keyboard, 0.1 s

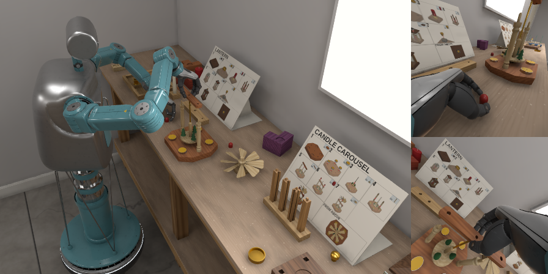R -69 806 1417, 1 100 -2, 89 0 46, 23, tips 15 27 124, 24 66 125, 7 66 125. L -196 1072 1626, -3 71 -71, -100 0 4, 12, tips 17 -29 123, 16 -68 124, 6 -44 71. Base. Camera 1084, 0 59 81, 100 0 0

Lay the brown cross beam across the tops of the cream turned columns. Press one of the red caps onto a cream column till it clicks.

R> x15 L> r5 x3 thumb 0 3 0 middle 0 0 -1
